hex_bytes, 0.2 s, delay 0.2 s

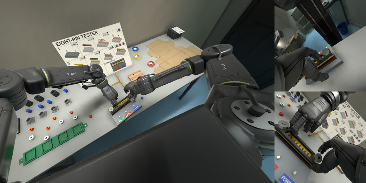R -43 544 304, 0 100 -1, -73 1 68, 42, tips 13 12 105, 20 67 105, 6 67 105, -8 34 54, -18 32 49. L -154 550 258, 1 100 0, -71 1 70, 42, tips 13 -12 105, 20 -67 105, 5 -68 105, -8 -34 55, -18 -33 50. Base. Camera 1435, 0 86 51, 100 0 0

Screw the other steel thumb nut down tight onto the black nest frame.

8718CB7E780080080076F80080080080080080080080080080180380F800800800800800800800800800721800800800800800800800800800800800800800800800800800800
